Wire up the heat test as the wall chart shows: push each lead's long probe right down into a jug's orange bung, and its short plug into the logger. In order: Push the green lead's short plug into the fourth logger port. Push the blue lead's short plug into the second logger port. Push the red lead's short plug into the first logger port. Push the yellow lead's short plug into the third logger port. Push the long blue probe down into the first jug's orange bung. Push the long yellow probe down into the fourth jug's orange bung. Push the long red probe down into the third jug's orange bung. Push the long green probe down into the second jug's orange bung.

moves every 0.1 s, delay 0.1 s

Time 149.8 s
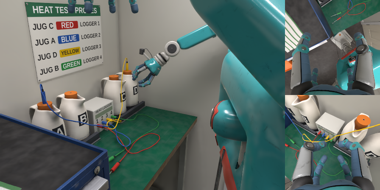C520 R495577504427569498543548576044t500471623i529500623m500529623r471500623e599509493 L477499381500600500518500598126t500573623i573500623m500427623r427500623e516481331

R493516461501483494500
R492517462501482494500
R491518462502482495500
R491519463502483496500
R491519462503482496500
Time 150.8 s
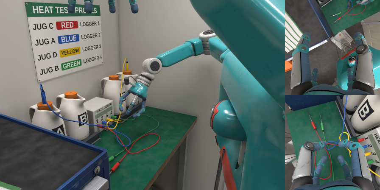C520 R485599461456583465492535593044t500471623i529500623m500529623r471500623e576531501 L477499381500600500518500598126t500573623i573500623m500427623r427500623e516481331

R492519462507483497500
R492519462508484496500
R492519463508485496500
R493518464509485496500
R494517466510485495500
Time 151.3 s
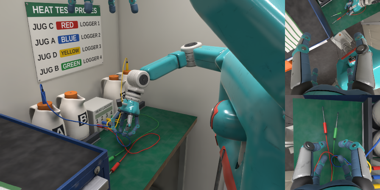C520 R481611440473590466466524591044t500471623i529500623m500529623r471500623e555544497 L477499381500600500518500598126t500573623i573500623m500427623r427500623e516481331

R495515468511486494500
R497513473511487494500
R498512478511488494500
R499509485509491495500
R500507491506490498500
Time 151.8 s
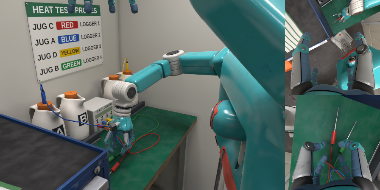C520 R479619425491598480446511583044t500471623i529500623m500529623r471500623e535551486 L477499381500600500518500598126t500573623i573500623m500427623r427500623e516481331

R500503497505474503500
R500500499504457507500
R501499500503448508500
R501498500503446509500
R501498500503446509500e498493500
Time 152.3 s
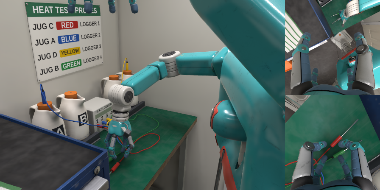C520 R478621424494599484405499531044t500471623i529500623m500529623r471500623e531551482 L477499381500600500518500598126t500573623i573500623m500427623r427500623e516481331

R501499500503446509500
R501499500504446509500
R501498500504446509500
R501498500503446509500
R500499500503446509500
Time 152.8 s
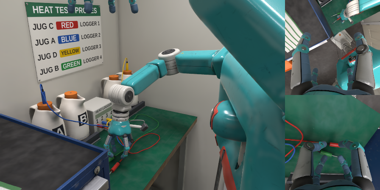C520 R478621424493599484426485435044t500471623i529500623m500529623r471500623e530549482 L477499381500600500518500598126t500573623i573500623m500427623r427500623e516482331

R500499500504446509500e498495499
R501499499504446509500
R501498499503446509500
R501499500503450508500
R500498501502469505500
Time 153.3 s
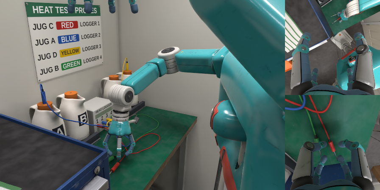C520 R478621424493598484519485403044t500471623i529500623m500529623r471500623e530547482 L477499381500600500518500598126t500573623i573500623m500427623r427500623e516482331

R501498500501489502500
hold
hold
R498507500500498500500t500504500i496500500m500497500r503500500
R496515500500495500500t500505500r504500500e495506495
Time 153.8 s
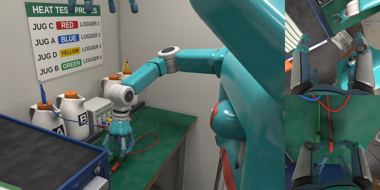C520 R478621424493599484537488408044t500471623i529500623m500529623r471500623e530547482 L477499381500600500518500598126t500573623i573500623m500427623r427500623e516482331

R497520500500495500500t500505500i496500500m500496500r504500500
R498519500500497500500t500505500i495500500m500496500r504500500
R500515500t500505500r504500500
R501509499t500505500i495500500m500496500r504500500
R501505499t500505500i495500500m500496500r504500500
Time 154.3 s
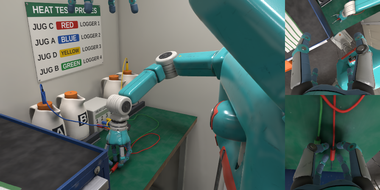C520 R477631424495599484543488410031t500479623i523500623m500524623r477500623e528552480 L477499381500600500518500598126t500573623i573500623m500427623r427500623e516482331

Rt500505500i495500500r504500500
R501501500t500504500i496500500m500496500r504500500
Rt500504500i496500500m500496500r504500500
Rt500504500i496500500r504500500
R501501499i496500500m500496500r505500500
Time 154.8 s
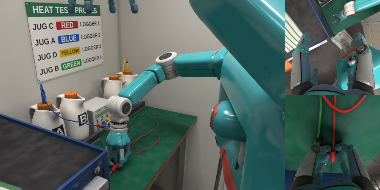C520 R477632424494599484543488410018t500487623i516500623m500519623r482500623e528553480 L477499381500600500518500598126t500573623i573500623m500427623r427500623e516482331

Rt500504500i496500500m500496500r505500500
Rt500498500i501500500m500501500r503500500
Rt500504498i493500497m500493497r507500496
Rt500511495i484500492m500484492r517500491
Rt500515492i479500488m500478488r522500487
hold
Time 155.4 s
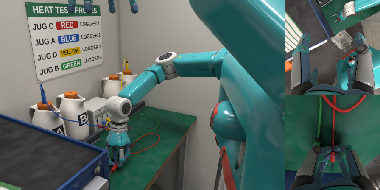C520 R477632424494599484543488410012t500490622i512500622m500516622r486500622e528553480 L477499381500600500518500598126t500573623i573500623m500427623r427500623e516482331

R501499500r520500488
R500490503
R499479508501500501500
R496468518504501502500
R493463528508503503500
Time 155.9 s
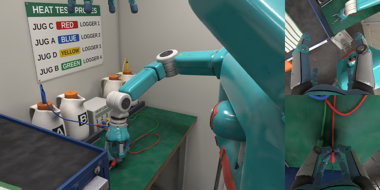C520 R476627427494599485543489410012t500491622i511500622m500516622r487500622e529550481 L477499381500600500518500598126t500573623i573500623m500427623r427500623e516482331

R492462534512505504500
R493465536516506504500
R493466538517506503500t500509495i488500493m500486493r514500493
R493467539517506502500
R493468540518505501500e501477499
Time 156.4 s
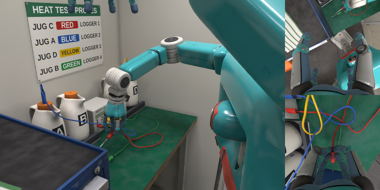C520 R472607447487598512534515407012t500490622i511500622m500516622r486500623e532537485 L477499381500600500518500598126t500573623i573500623m500427623r427500623e516482331

R494469540518504500500
R494468541518504500500
R495469541518504499500
R495470541518503498500
R495470542518502497500
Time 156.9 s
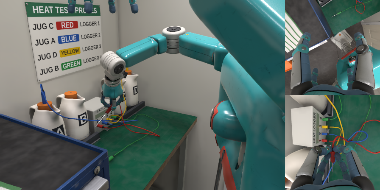C520 R468590471490589545527546415012t500490622i511500622m500516622r486500623e533527484 L477499381500600500518500598126t500573623i573500623m500427623r427500623e516482331

R495470541518502497500
R496469541518502496500
R496469540518502496500
R496470540518502496500e496489494
R496470540518501494500
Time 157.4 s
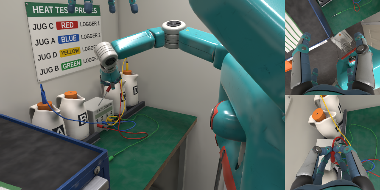C520 R466574494499569572528569434012t500490622i511500622m500516622r486500623e532521483 L477499381500600500518500598126t500573623i573500623m500427623r427500623e516482331

R496468540517500493500
R497469539516500493500
R498469538516500492500
R497469536515499490500
R497469533514498488500
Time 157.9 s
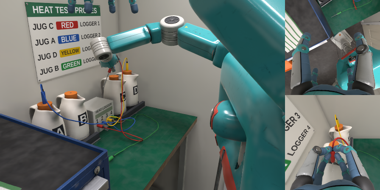C520 R464557517507544590539581457012t500490622i511500622m500516622r486500623e530517480 L477499381500600500518500598126t500573623i573500623m500427623r427500623e516482331

R497471529512498487500
R498475525510497486500
R498481518508496485500
R499485512507497484500
R499491507505498487500
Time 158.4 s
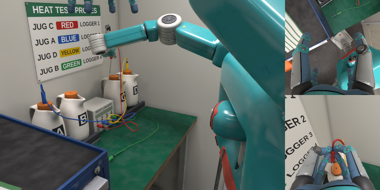C520 R462544530511523597563574475012t500490622i511500622m500516622r486500623e527516477 L477499381500600500518500598126t500573623i573500623m500427623r427500623e516482331

R499496503503498492500
R501499501
hold
R501499500500500500500
hold
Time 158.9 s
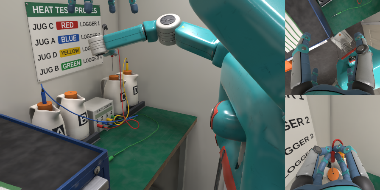C520 R462542532512518598571568479012t500490622i511500622m500516622r486500623e526516476 L477499381500600500518500598126t500573623i573500623m500427623r427500623e516482331

hold
hold
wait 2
R504503498501500501500
R506508497502500502500
R505509498502500502500
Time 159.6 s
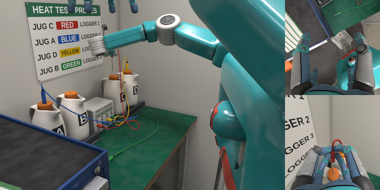C520 R462543531511517598570568480012t500490622i511500622m500516622r486500623e526516476 L477499381500600500518500598126t500573623i573500623m500427623r427500623e516482331

R503508499
R503508501501500500500
R502507502
R502506502
R501505501
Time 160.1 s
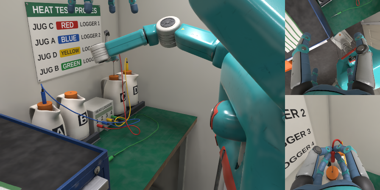C520 R464549532511515598569570481012t500490622i511500622m500516622r486500623e527519477 L477499381500600500518500598126t500573623i573500623m500427623r427500623e516482331

R501503500
hold
hold
hold
R501505499
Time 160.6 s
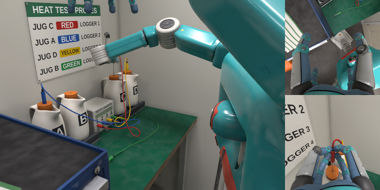C520 R464551532511515598569570481012t500490622i511500622m500516622r486500623e527520478 L477499381500600500518500598126t500573623i573500623m500427623r427500623e516482331

R501513499e496505498
R501520499e495509498
R501524499t500510494i485500492m500484492r516500491e495512498
R501525500
R501526501t500512493i483500490m500482490r518500489
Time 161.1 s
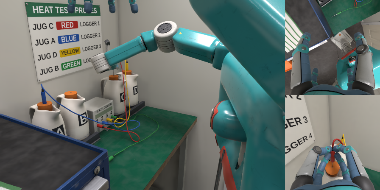C520 R463559531511514598569570482012t500490623i511500622m500515622r486500623e525523477 L477499380500600500518500598126t500573623i573500623m500427623r427500623e516482331

R503531501t500514492i482500489m500480489r520500488
R503528501
R503521501
R503516501
R504514501
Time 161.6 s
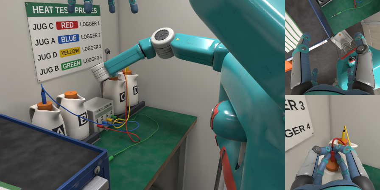C520 R463568531510514599569571483012t500489623i511500622m500515623r486500623e523529476 L477499380500600501518500598126t500573623i573500623m500427623r427500623e516482331

R504514501
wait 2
R504514501
hold
R504513501
R504507501
R504500501
R503497501
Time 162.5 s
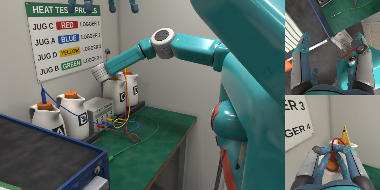C520 R463568531510513599569571483012t500489623i511500622m500515623r486500623e523530476 L477499380500600501518499598126t500573623i573500623m500427623r427500623e516482331

R503496501
R503496500
R503496500
hold
hold
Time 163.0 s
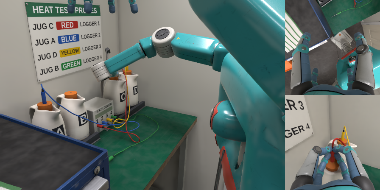C520 R464567531511515598569570482011t500490622i509500621m500515623r486500623e523528476 L477499381500600500518500598126t500573623i573500623m500427623r427500623e516482331

Rm500481489
R502498499t500506496i492500495m500488493r513500492
R502498496t500492499i507500500m500502498r498500498
R501498493t500482501i518500502m500513500r487500500
R500497486t500481501i520500502m500515501r485500500
R500497479499500500500r486500501
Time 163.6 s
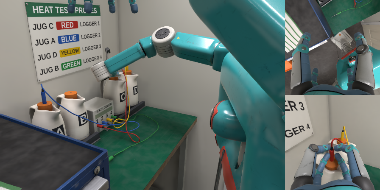C520 R464567529511515598569570482027t500479623i518500621m500520622r480500622e523528476 L477499381500600500518500598126t500573623i573500623m500427623r427500623e516482331

R502500469495501501500t500495500i507500501m500506501r493500500
R504503461490502503500r498500500
R506505463487503505500r501500500
R507506469485504505500e502492500
R507507473483504505500
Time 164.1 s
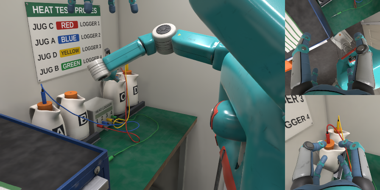C520 R465569512513531594565569468044t500471623i529500623m500529623r471500623e523525475 L477499381500600500518500598126t500573623i573500623m500427623r427500623e516482331

R507508473483504506500
R509510472483504506500
R509511471484503505500
R509512469484503505500
R509514468483504505500
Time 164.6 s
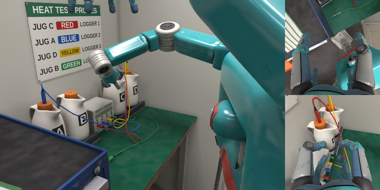C520 R469576496514560579555562443044t500471623i529500623m500529623r471500623e526523478 L477499381500600500518500598126t500573623i573500623m500427623r427500623e516482331

R509516466483504505500
R510517465483504505500
R509518463483504505500
R509520462483503505500e502506503
R508522460484503504500
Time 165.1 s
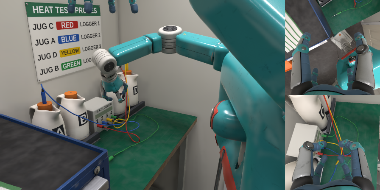C520 R473587476511583555544545423044t500471623i529500623m500529623r471500623e528526481 L477499381500600500518500598126t500573623i573500623m500427623r427500623e516482331

R507523460483504504500
R506524459483504505500
R505525459483504505500
R503527460483504505500
R500527463484504505500
